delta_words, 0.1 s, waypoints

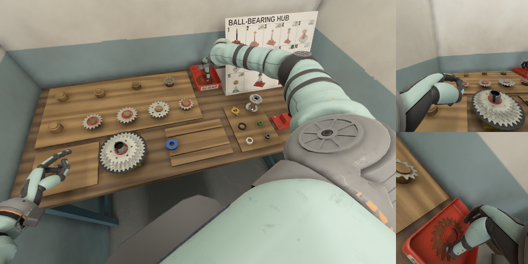R 63 543 668, 0 100 0, -29 0 96, 31, tips 14 9 105, 13 69 92, 5 37 62. L -295 441 152, 47 71 53, 61 18 -77, 0, tips 28 -65 80, 24 -92 102, 4 -34 54. Base. Camera 578, 4 84 54, 100 -5 0

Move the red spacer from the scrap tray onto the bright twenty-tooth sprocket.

R down 8 open 1t498499487i500500500m500500500 L left 1 near 1 ccw 1 tipleft 1t500500500i500500500m500500500 B500499500
